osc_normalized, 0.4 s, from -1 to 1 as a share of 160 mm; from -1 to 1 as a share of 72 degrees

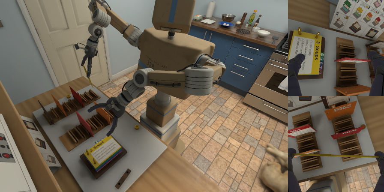R 414 -309 277, 47 -4 -88, -29 -95 -11, 126, tips 0 -84 140, 0 83 141. L 551 33 216, 65 -33 -69, 3 -89 46, 126, tips 0 72 146, 0 -71 147. Base. Camera 743 479 786, -55 -50 -67, -70 72 4

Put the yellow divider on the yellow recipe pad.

[0.285, 0.466, 0.116, 0.124, 0.061, -0.302, -1.00, 0.000, 0.000, 0.000, 0.000, 0.000, 0.000, -0.209, -0.323, 0.272, -0.307, -0.112, 0.052, -1.00, 0.000, 0.000, 0.000, 0.000, 0.000, 0.000, 0.000, 0.000, 0.000]
